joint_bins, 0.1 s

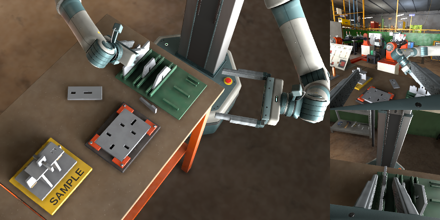R joints 78 17 -82 83 -56 110 -104, 465 -34 122, -74 2 -67, 2 100 0, 38. L joints 27 51 12 102 -58 75 -32, 583 355 346, 39 -92 -7, -90 -40 19, 128. Torso joints 705. Camera 1288 521 1477, -43 -21 -88, -56 83 8

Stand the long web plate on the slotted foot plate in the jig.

130 129 121 130 130 122 125 75 128 128 128 128 128 128 128 255 128
